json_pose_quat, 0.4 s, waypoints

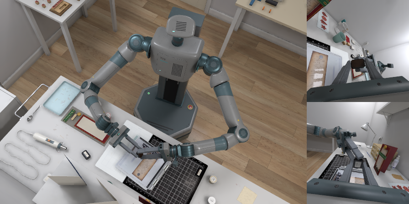R 684 -3 185, 28 92 -26, 96 -28 4, 35. L 689 16 191, 34 -90 -27, -12 -32 94, 55. Base. Camera 1116 172 1676, -45 -12 -88, -34 94 4
{"right": {"position": [0.684, -0.003, 0.185], "rotation": [0.353, -0.628, -0.485, -0.495], "gripper": 0.035}, "left": {"position": [0.689, 0.016, 0.191], "rotation": [0.580, 0.794, 0.051, 0.177], "gripper": 0.055}, "base": [0.000, 0.000, 0.000]}

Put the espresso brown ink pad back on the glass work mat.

{"right": {"position": [0.684, -0.003, 0.184], "rotation": [0.353, -0.629, -0.485, -0.494], "gripper": 0.056}, "left": {"position": [0.688, 0.014, 0.191], "rotation": [0.579, 0.794, 0.051, 0.178], "gripper": 0.044}}
